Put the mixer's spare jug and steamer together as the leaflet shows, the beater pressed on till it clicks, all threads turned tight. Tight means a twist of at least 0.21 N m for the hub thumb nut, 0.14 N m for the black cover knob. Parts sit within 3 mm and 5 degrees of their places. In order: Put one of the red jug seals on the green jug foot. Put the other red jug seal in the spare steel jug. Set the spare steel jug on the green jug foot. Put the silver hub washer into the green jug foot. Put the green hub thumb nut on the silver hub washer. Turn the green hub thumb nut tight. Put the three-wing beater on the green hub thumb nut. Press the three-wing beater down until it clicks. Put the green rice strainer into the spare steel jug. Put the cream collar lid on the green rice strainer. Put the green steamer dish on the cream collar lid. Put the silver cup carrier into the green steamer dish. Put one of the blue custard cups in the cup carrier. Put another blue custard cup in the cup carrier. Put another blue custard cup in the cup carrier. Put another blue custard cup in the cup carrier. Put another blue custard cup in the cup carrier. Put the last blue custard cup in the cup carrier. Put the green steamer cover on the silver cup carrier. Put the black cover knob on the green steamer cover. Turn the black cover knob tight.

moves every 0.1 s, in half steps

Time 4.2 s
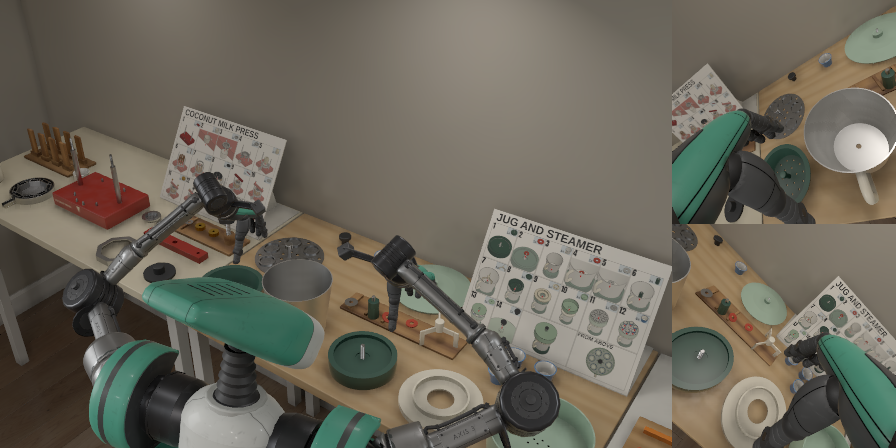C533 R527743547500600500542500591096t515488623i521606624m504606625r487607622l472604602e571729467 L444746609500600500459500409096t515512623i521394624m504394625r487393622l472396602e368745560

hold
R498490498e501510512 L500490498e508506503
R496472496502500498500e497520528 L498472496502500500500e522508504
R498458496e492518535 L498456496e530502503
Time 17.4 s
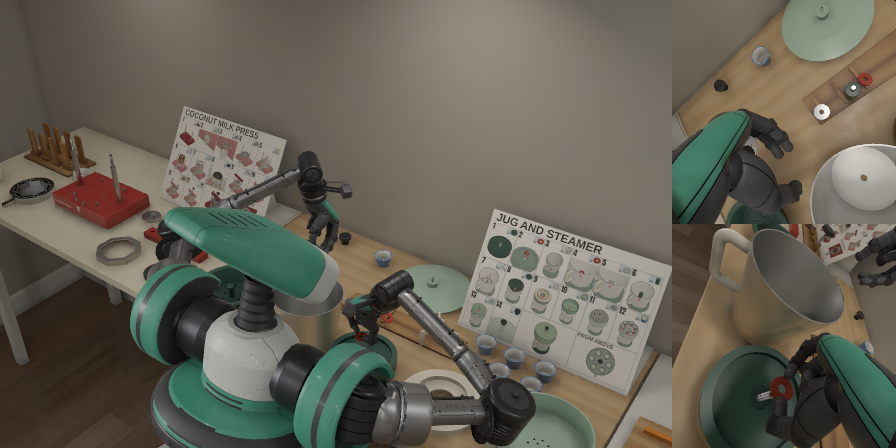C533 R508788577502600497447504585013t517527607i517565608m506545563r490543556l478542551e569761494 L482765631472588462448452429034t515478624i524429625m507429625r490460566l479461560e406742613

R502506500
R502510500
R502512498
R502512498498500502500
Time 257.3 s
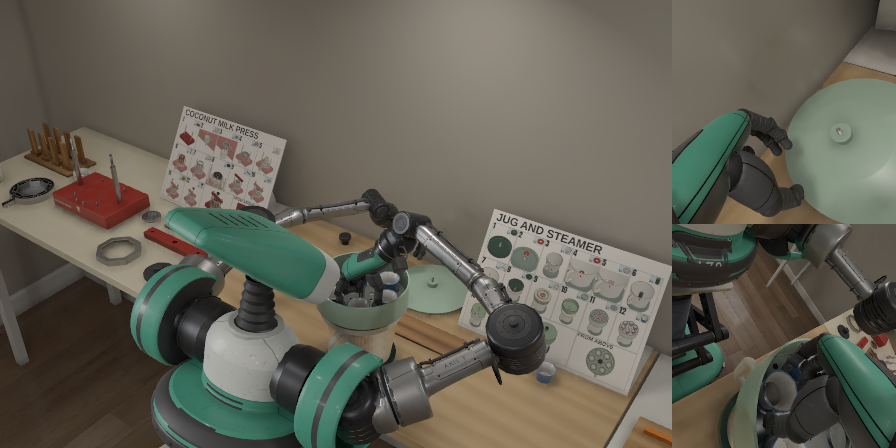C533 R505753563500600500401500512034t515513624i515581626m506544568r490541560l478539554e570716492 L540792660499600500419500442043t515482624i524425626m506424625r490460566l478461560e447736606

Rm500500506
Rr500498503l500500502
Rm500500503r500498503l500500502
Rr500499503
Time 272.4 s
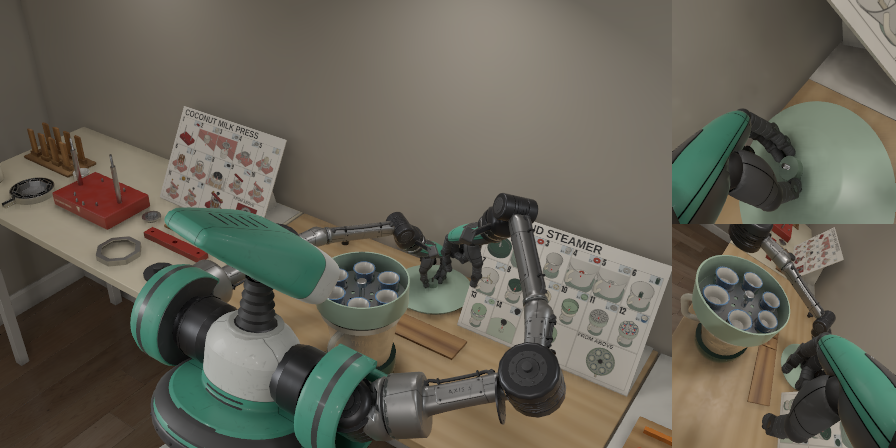C533 R557731560501600499439501579035t515512625i515581626m506544574r490540566l479539560e572715467 L555802649500600500419500441024t515475625i524436626m506435625r490460566l478461560e461742597

Lt500501500i500501499m500505500
Lm500505500
Lm500505500
Lt501490498i499508498m500503498r500500499l501500499
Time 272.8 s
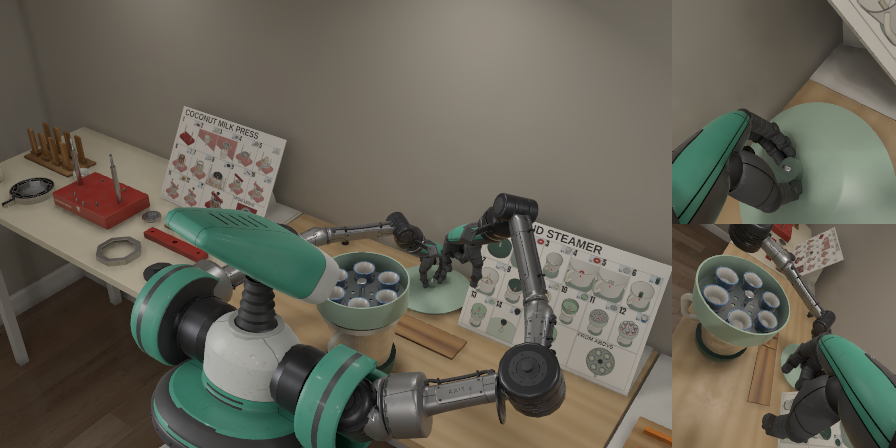C533 R557731560501600499439501579035t515512625i515581626m506544574r490540566l479539560e572715467 L555802649500600500419500441024t515477625i524437625m506439626r490460566l478461560e461742597

Lt501483496i499511498m500505497r500500497l501500497
Li499509498
Lt501482495i498509497m500506497r500500497l501500497
Lt502482495r500500497l501499497
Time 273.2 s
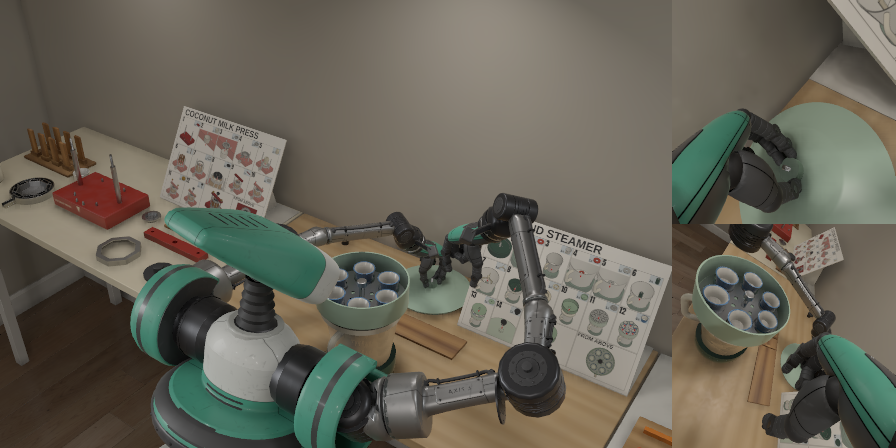C533 R557731560501600499439501579035t515512625i515581626m506544574r490540566l479539560e572715467 L555802649500600500419500441021t515475624i524440626m506439625r490460563l479461556e461742597

Li498509497r500500497
Lt502482495i498510497m500507497r500500497l500500498
Lt502481495r500499497l500500498
L498496500
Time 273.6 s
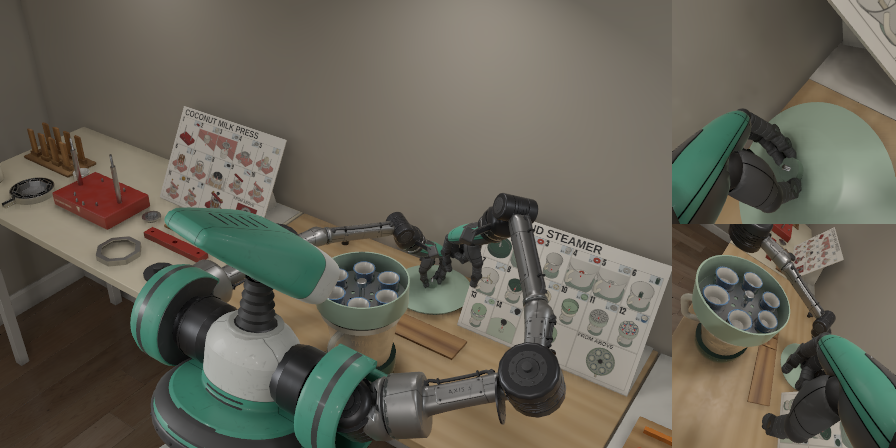C533 R557731560501600499439501579035t515512625i515581626m506544574r490540566l479539560e572715467 L555802649500600500419500441021t515475624i524440626m506439625r490460559l479460553e461742597

L498474500t502480495r500499498l500499498
L498446500t502480494i498511496
L498412498t502479494i498512496m499509496r499499499l500499499e489450507
L497392494t503477493i498513495m499510496l500499499e489438505
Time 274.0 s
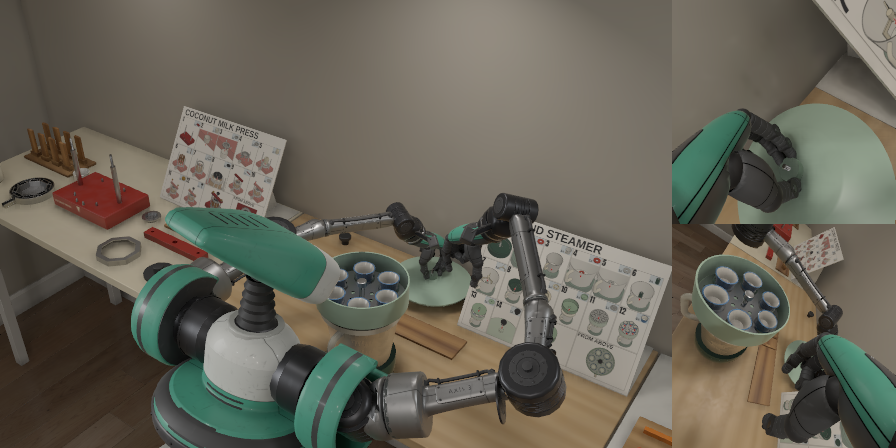C533 R557732560501600499439501579035t515512625i515581626m506544574r490540566l479539560e572715467 L555793649501600500419500441020t515475624i524440626m506439625r490459557l479459551e459737598

L491380491r500499499
L487380487r500498499
L484382482
L478384478
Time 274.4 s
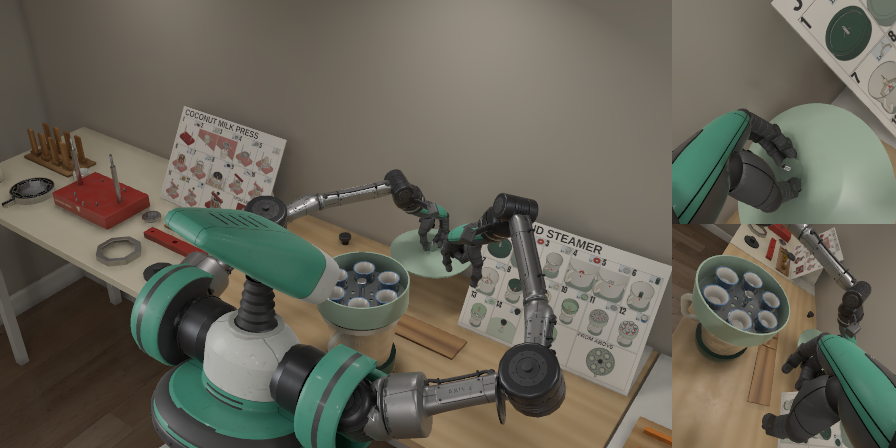C533 R557732560501600499439501579035t515512625i515581626m506544574r490540566l479539560e572715467 L553769646501600500419500441020t515475624i525440626m506439625r490457556l478459551e455724600

L471388471e465436504
L466394464
L456408455500500502500
L449422446
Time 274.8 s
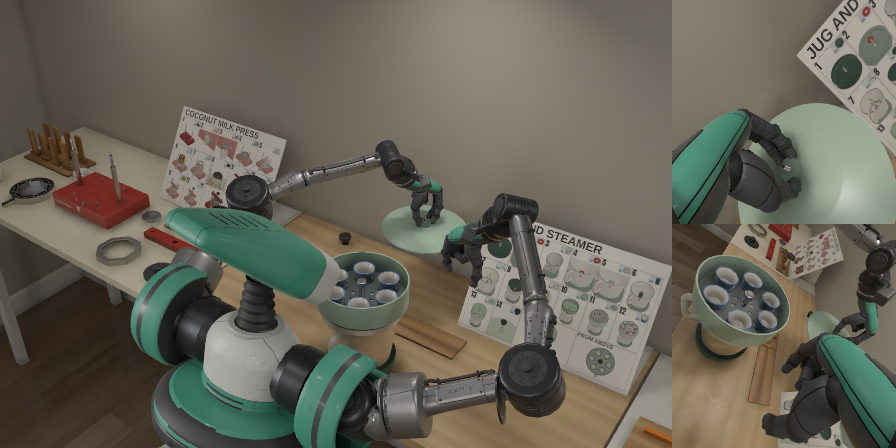C533 R557731560501600499439501579035t515512625i515581626m506544574r490540566l479539560e572715467 L546748639501600500420500441020t515475624i525440626m506439625r490457556l478459551e446712601

L442438438
L435452429e425460510
L428464422e419464508
L424472416e419468504
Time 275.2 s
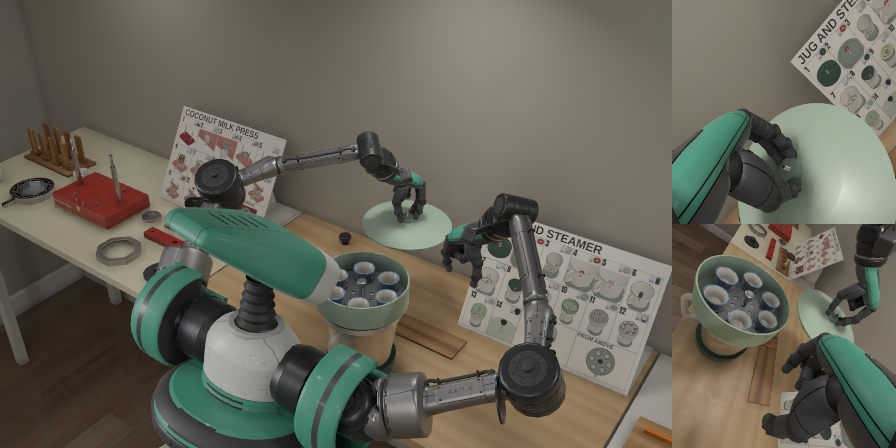C533 R557732560501600499439501579035t515512625i515581626m506544574r490540566l479539560e572716467 L534737625501600500420501441020t515475624i525440626m506439625r490457556l478459551e430704603

L423476411e424474500
L423482409e430482499
L425488408e436484495
L429494406e443484492
